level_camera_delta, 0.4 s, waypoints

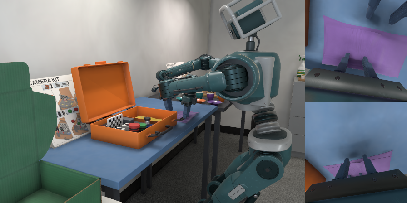R 105 384 1551, 23 97 -10, 42 -1 91, 41. L 197 401 1478, -10 99 5, 43 0 91, 40. Base. Camera 417, 0 21 98, 100 -1 0

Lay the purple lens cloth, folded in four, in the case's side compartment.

R510502493500502500500 L507484505500501501500 B500500500
